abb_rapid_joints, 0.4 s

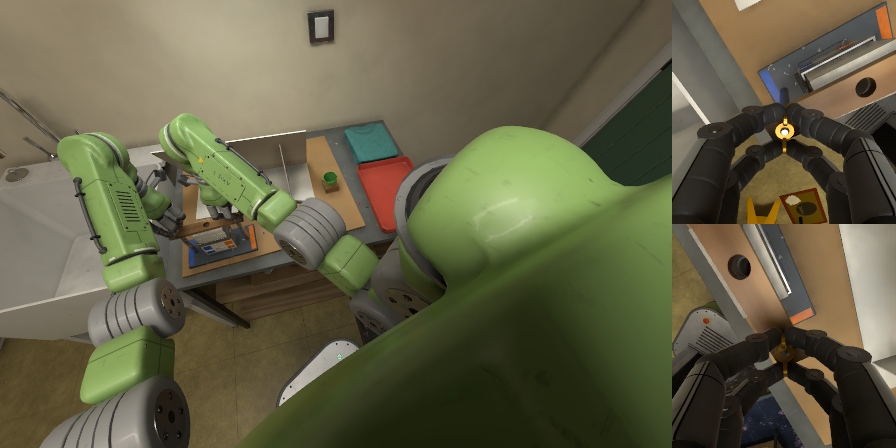R joints -10 9 84 13 130 135 -170, 572 -108 162, 0 0 -100, 64 -77 0, 0, tips 18 -8 147, 18 8 147, -18 9 147, -18 -6 147. L joints -16 48 13 54 116 153 168, 641 37 163, 0 0 -100, -81 -59 0, 0, tips 19 8 147, 18 -7 147, -18 -7 146, -18 8 147. Torso joints 699. Base. Camera 86 -48 732, 39 -37 -84, -68 -73 0
T_ROB_R: MoveAbsJ [-10.4,9.2,83.7,13.5,130.0,134.7,-169.6], vmax, fine, tool0;
T_ROB_R: g_MoveTo 0.0;
T_ROB_R: Set_thumb [18.2,-7.6,146.7];
T_ROB_R: Set_index [18.4,7.7,146.7];
T_ROB_R: Set_middle [-18.4,8.7,146.8];
T_ROB_R: Set_ring [-18.4,-6.4,146.9];
T_ROB_L: MoveAbsJ [-16.0,47.9,12.5,54.4,115.6,153.1,167.8], vmax, fine, tool0;
T_ROB_L: g_MoveTo 0.0;
T_ROB_L: Set_thumb [18.6,8.5,146.6];
T_ROB_L: Set_index [18.4,-6.9,146.6];
T_ROB_L: Set_middle [-18.4,-6.9,146.3];
T_ROB_L: Set_ring [-18.4,8.2,147.0];
Set_torso [699.4];
Set_base [0.0,0.0,0.0];

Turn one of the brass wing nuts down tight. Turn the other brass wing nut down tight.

T_ROB_R: MoveAbsJ [-10.4,9.0,77.4,23.8,124.9,141.7,-127.2], vmax, fine, tool0;
T_ROB_R: Set_thumb [18.2,21.6,126.3];
T_ROB_R: Set_index [18.4,-33.0,115.2];
T_ROB_R: Set_middle [-18.4,-32.9,114.7];
T_ROB_R: Set_ring [-18.4,33.1,115.4];
T_ROB_L: MoveAbsJ [-16.0,44.9,20.4,48.2,118.1,149.9,122.9], vmax, fine, tool0;
T_ROB_L: Set_thumb [18.6,-22.6,125.6];
T_ROB_L: Set_index [18.4,33.4,115.2];
T_ROB_L: Set_middle [-18.4,32.5,115.9];
T_ROB_L: Set_ring [-18.4,-34.0,114.0];
Set_base [-0.1,0.1,0.0];
